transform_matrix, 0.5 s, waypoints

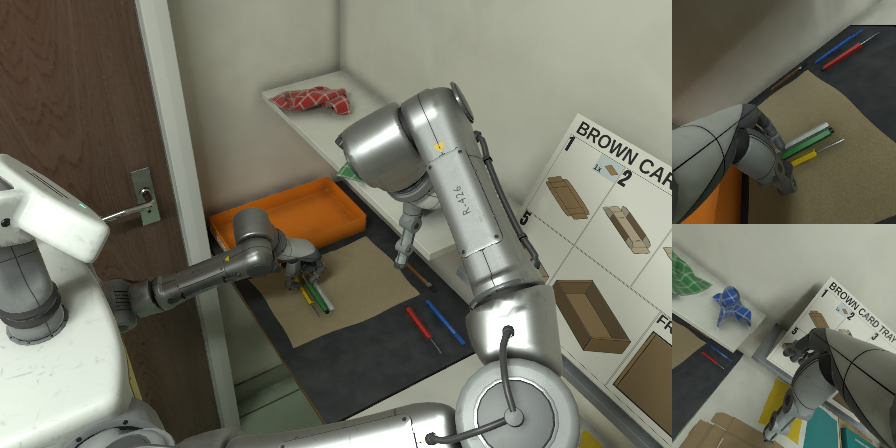R 566 -92 498, 0 0 -100, 100 0 0, 104, tips 9 -10 133, 25 112 135, 7 113 135, -11 113 131. L 579 349 31, 0 0 -100, -100 -3 0, 10, tips 17 -32 122, 18 -70 123, 7 -47 80, -11 -44 71. Base. Camera 96 -624 1108, 39 67 -64, 86 -51 -1
right matrix: 0.000 1.000 -0.003 0.566 1.000 0.000 -0.001 -0.092 -0.001 -0.003 -1.000 0.498; gripper: 0.104; thumb: 0.009 -0.010 0.133; index: 0.025 0.112 0.135; middle: 0.007 0.113 0.135; ring: -0.011 0.113 0.131
left matrix: 0.032 -0.999 0.000 0.579 -0.999 -0.032 -0.002 0.349 0.002 0.000 -1.000 0.031; gripper: 0.010; thumb: 0.017 -0.032 0.122; index: 0.018 -0.070 0.123; middle: 0.007 -0.047 0.080; ring: -0.011 -0.044 0.071
base: 0.000 0.000 0.000

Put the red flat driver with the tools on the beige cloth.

right matrix: 0.000 1.000 -0.002 0.566 1.000 0.000 0.000 -0.093 0.000 -0.002 -1.000 0.498
left matrix: -0.034 -0.999 -0.002 0.693 -0.999 0.034 -0.001 0.206 0.001 0.002 -1.000 0.045; index: 0.018 -0.071 0.123; ring: -0.011 -0.044 0.070
